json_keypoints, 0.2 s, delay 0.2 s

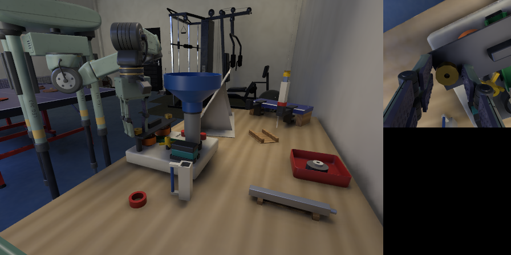R 696 26 121, 0 0 -100, 10 99 0, 36. Base. Camera 1183 -251 313, -65 68 -34, 73 69 0
{"arm": {"points": [696.2, 26.8, 241.5, 693.4, -1.6, 121.6, 699.3, 54.5, 121.4]}, "base": [0.0, 0.0, 0.000]}

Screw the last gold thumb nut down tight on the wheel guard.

{"arm": {"points": [696.4, 26.6, 241.1, 696.5, 8.3, 121.1, 696.7, 44.7, 121.1]}, "base": [-0.1, 0.0, 0.000]}
